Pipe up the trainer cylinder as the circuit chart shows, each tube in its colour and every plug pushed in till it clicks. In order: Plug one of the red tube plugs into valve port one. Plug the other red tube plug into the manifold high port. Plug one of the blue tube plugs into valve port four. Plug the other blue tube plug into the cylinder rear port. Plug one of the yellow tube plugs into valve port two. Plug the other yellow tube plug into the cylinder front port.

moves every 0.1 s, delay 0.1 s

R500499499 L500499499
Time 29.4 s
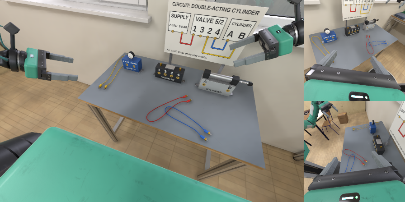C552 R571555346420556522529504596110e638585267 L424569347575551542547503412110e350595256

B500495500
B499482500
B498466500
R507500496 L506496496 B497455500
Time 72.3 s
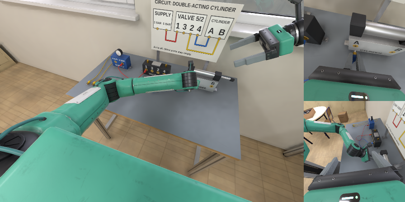C552 R570555346420556522529504596110e637585267 L555628386527571565592500461012e448599344

L502500504500498500500e506492503
L502499506e506490504
L501499506e504490504
L501499507e504493503
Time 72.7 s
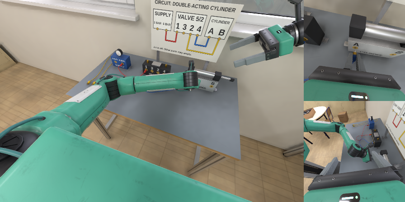C552 R570556346420556522529504595110e637585267 L556629388526571565593500463012e449596345

L502499508500500500500
L503499508
L504499509
L503500509
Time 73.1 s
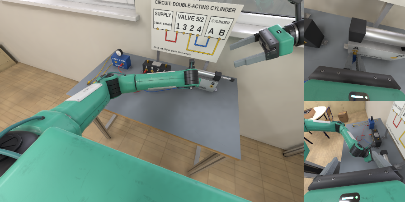C552 R570555346420556522529504596110e637585267 L558629392525572565593500463012e451594346

L503500508
L502500506
hold
hold
hold
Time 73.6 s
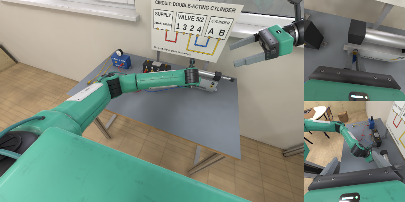C552 R571555346420556522529504596110e637585267 L558629393525572564593500463012e452593347

L501500503
L500500501
L499500499
L499499498
hold
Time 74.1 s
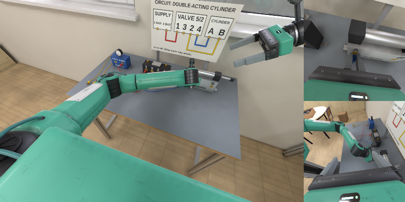C552 R570556346420556522529504595110e637585267 L558629392526571565593500463012e451594346

hold
L499499498500500500514
hold
hold
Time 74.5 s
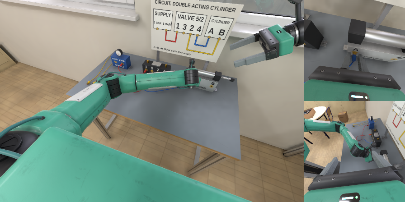C552 R570555346420556522529504595110e637585267 L558629392526571565593500463026e451594346

hold
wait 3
L491490496500498500500
L480481493500495500500e488493504
L463476494500486500500e481481509
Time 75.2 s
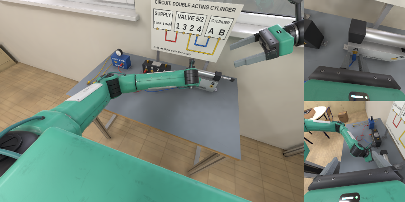C552 R570556346420556522529504595110e637585267 L555626391524571566594500465026e448592347

L448477498500477500500e479471512
L439481502499472500500e477469511
L435486504499469500500e478463511
L434489505499468501500e480459510
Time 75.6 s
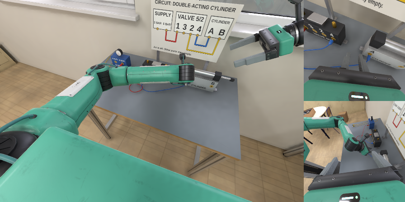C552 R570556346420556522529504596110e637585267 L534618391503572570600499496026e439580351

L436490506499467501500e483459508
L438492506499467500500e484463505
L439494505499466500500e485465503
L440495505499466500500e488464502
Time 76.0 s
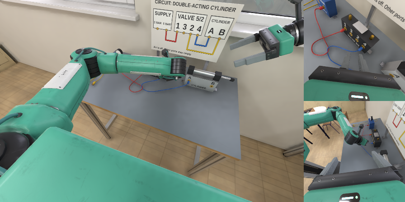C552 R570555346420556522529504596110e637585267 L509615393472572563591499541026e431564354

L442496504499467500500e489465501
Re498501503 L443496504499467500500e488469499
L444496504499466500500e489472498
L445497503499466500500e490471497
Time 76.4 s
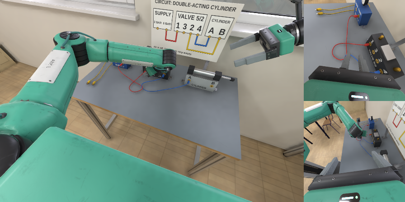C552 R570555346420556522529504595110e637585267 L485613395447573543562500578026e425550353

L447499503499467499500e490472496
L448499503500467499500e489480496
L448499503500467500500e485493496
L449500502500468500500e485496496
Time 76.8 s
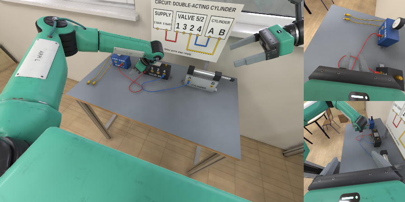C552 R570555346420556522529504595110e637585267 L463614397434574513519499598026e419542352

L449501503500468499500e484500496
L450501503500468499500e483505496
L451502503500468499500
L450503503500468500500
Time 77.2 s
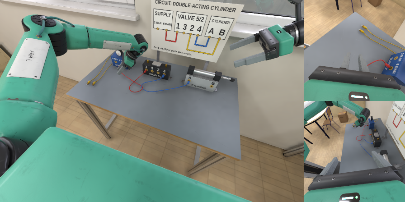C552 R570555346420556522529504595110e637585267 L442614398437575482472500596026e410543349

L450504504501468500500
L449505504501468500500
L449506505501468500500
L448508505501469500500
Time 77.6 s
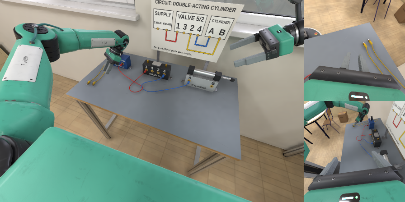C552 R570555346420556522529504595110e637585267 L421617401452576455432500573026e403548347

L448510505501470500500
L452513505501473500500
L458515503501477500500
L468516501501483500500
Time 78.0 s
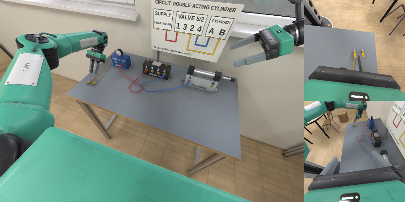C552 R571555346420556522529504595110e638585267 L403621403473576441409500542026e401554346

L477516500501488500500
L488513498
L495509497
L499504497
